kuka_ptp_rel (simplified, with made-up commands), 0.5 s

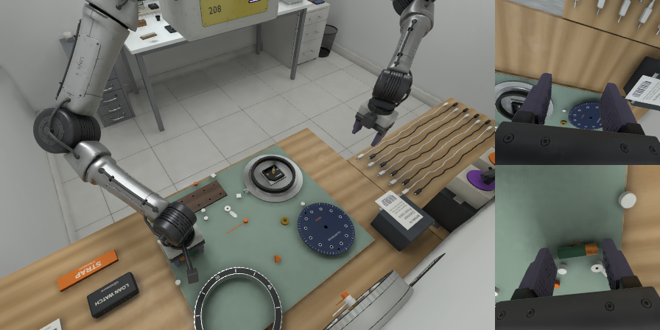R joints 15 47 -41 88 47 -73 26, 417 -377 40, 0 0 -100, 0 -100 0, 59. L joints 71 50 -103 107 69 -68 -22, 451 248 190, 0 0 -100, 100 9 0, 60. Torso joints 567. Base. Camera 736 -409 756, -52 37 -77, 56 83 2

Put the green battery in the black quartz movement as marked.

R: PTP_REL {A1 0.00, A2 -0.29, A3 -0.09, A4 -0.74, A5 -0.11, A6 0.40, A7 -0.34}
R: GRIP(18.9)
